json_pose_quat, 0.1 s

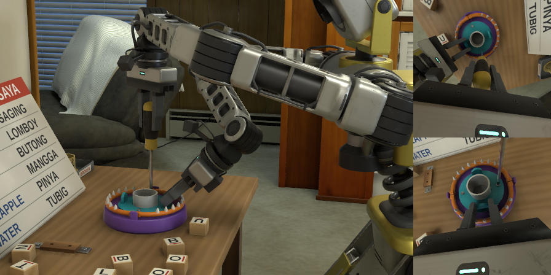R 427 -11 52, 72 -15 -68, -20 -98 0, 26. L 467 -65 197, 3 3 -100, 68 -73 0, 31. Base. Camera 366 1322 522, -1 -97 -25, -100 1 1
{"right": {"position": [0.427, -0.011, 0.052], "rotation": [0.040, 0.912, -0.095, 0.398], "gripper": 0.026}, "left": {"position": [0.467, -0.065, 0.197], "rotation": [0.008, -0.930, -0.366, -0.019], "gripper": 0.031}, "base": [0.000, 0.000, 0.000]}

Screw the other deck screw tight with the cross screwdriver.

{"right": {"position": [0.427, -0.011, 0.051], "rotation": [0.040, 0.912, -0.095, 0.397], "gripper": 0.016}, "left": {"position": [0.466, -0.064, 0.198], "rotation": [0.013, -0.819, -0.573, -0.017], "gripper": 0.022}}
